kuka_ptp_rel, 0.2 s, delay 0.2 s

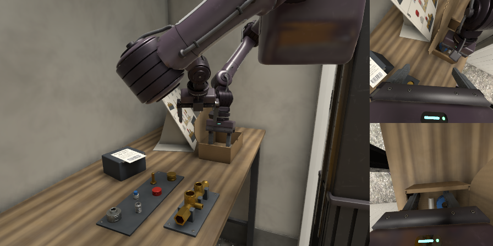R joints 57 68 -111 114 -36 -21 39, 282 -240 890, 2 19 -98, 99 -13 0, 59. L joints 51 19 -80 110 -61 -38 84, 339 -125 1047, 15 -49 -86, -96 -29 0, 110. Torso joints 924. Base. Camera 113 692 1276, 31 -91 -28, -95 -31 -2

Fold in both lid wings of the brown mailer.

; hold
